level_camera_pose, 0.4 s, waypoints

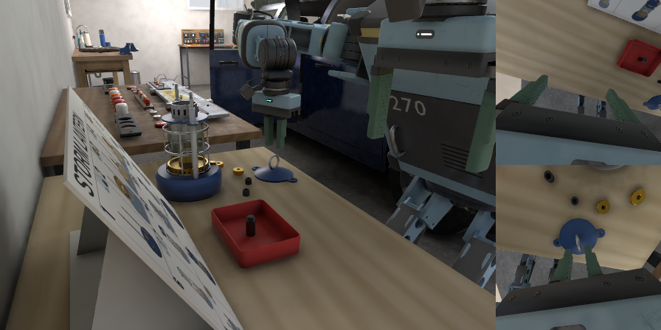R 66 261 826, 0 100 1, -75 0 66, 24. L 184 111 355, 0 100 0, -48 0 88, 110. Base. Camera 349, 0 36 93, 100 0 0
R517565457500600501425500566024 L546528339500600500452500588110 B500500500

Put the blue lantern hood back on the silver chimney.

R516578457500600501425500566024
